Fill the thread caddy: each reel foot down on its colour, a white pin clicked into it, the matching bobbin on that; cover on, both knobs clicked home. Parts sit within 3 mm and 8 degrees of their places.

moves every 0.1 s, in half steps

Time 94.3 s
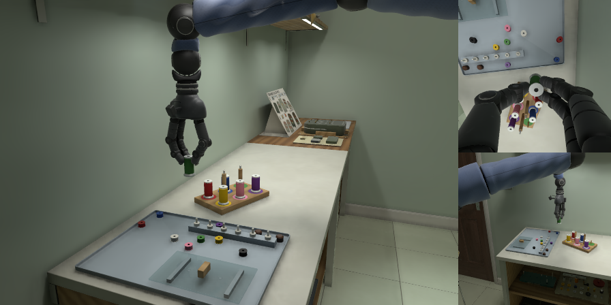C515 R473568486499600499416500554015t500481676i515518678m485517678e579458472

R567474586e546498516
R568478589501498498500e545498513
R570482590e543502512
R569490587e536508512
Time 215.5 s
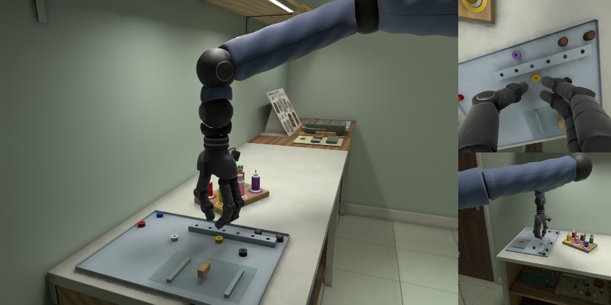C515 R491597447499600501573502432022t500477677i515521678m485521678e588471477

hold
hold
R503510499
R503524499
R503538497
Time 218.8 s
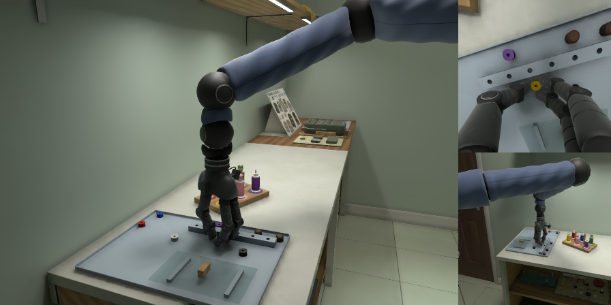C515 R491610447499600501573502432010t500482677i515518679m485511678e585477477

Rt500504498i500497499m500499499
Rt500507497i500495498m500499499
Rt500508497i500494498m500498499
hold
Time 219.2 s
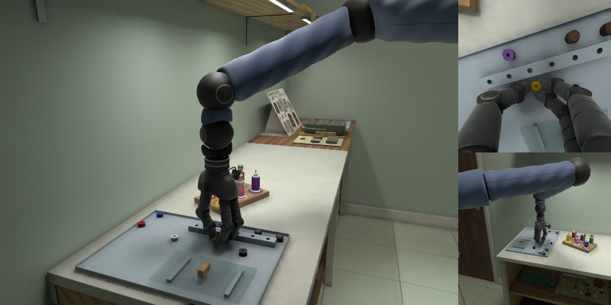C515 R491610447499600501573502432007t500484676i515517678m485509677e585477477

Rt500505498
Rm500498499
hold
hold
R501488498
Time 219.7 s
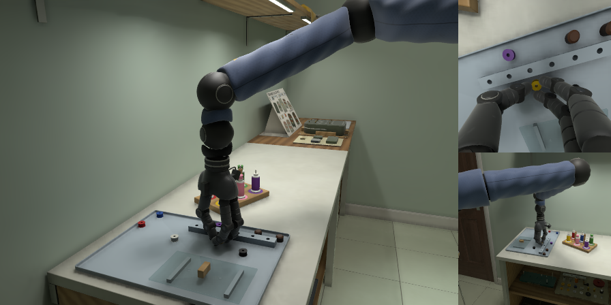C515 R491610447499600501573502432006t500484676i515517678m485508677e585477477

R501476498
R500466500
R499462506
R501458522500502500500
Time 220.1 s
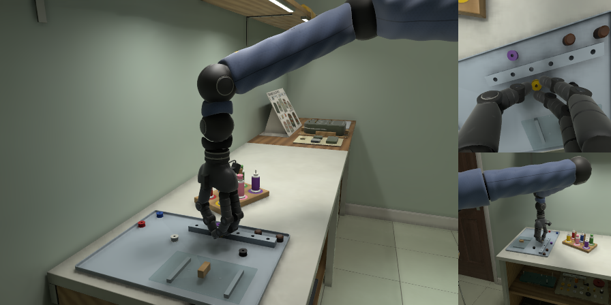C515 R491604448498600501573502432006t500484676i515517678m485508677e587475478

R503454538
R503450558
R505448574e524482504
R504446585e529476504
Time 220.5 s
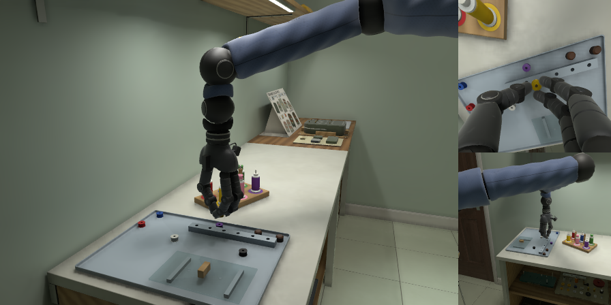C515 R492595459498600501573502432006t500484676i515517678m485508677e593471479

R504444591
R505448594501502498500
R504454591
R503458589503502499500
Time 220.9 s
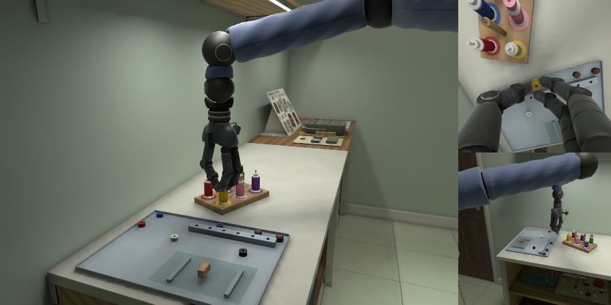C515 R493586476499600500572501431006t500484676i515517678m485508677e598468479

R504464585e503490499
R505474572502502501500e496492498
R505484559
R502496540t500505499i500493498
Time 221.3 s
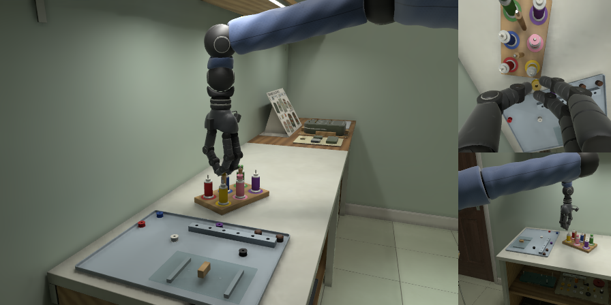C515 R493580494499600500572501430006t500484676i515517678m485508677e599466479

R502504525
R500510509
R502512501
R501508498
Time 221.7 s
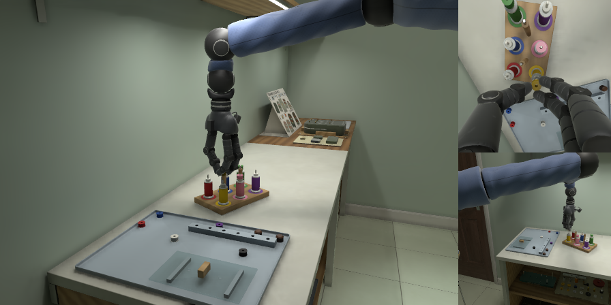C515 R494582499499600500572501430006t500484677i515517678m485508677e598467479

R501504498
hold
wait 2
R502496496
hold
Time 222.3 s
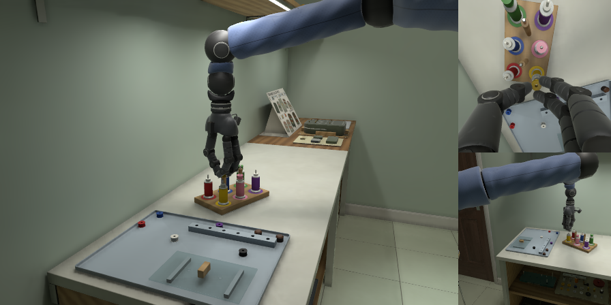C515 R494583499498600501572502430006t500484677i515517678m485508677e598467479

hold
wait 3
R502500496
R502502495
R502504495
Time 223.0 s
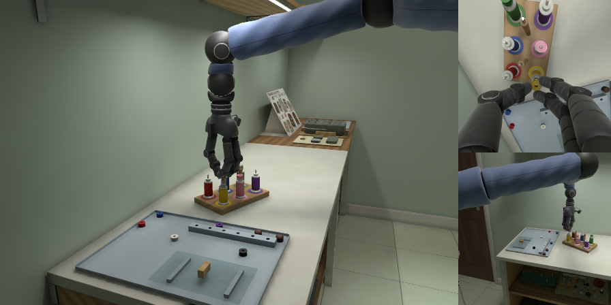C515 R494584498498600501572502430006t500484677i515517678m485508677e598468479

R502504496
R502506496
R502506496
R502508496
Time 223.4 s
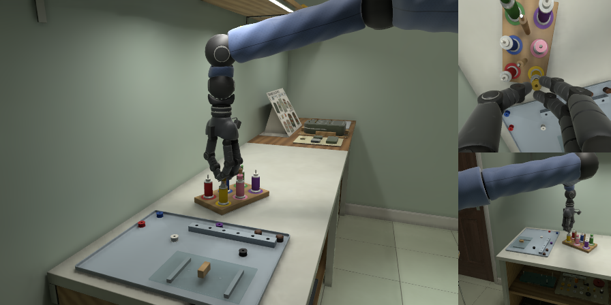C515 R494586498498600501572502430006t500484677i515517678m485508677e598469480

R502508496
R501508498
R501508498
R502508496
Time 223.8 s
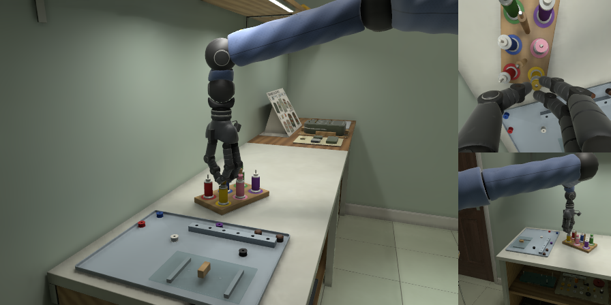C515 R494589498499600501572502430006t500484677i515517678m485508677e597470480

R502506496
hold
R502496496
R501496498
hold
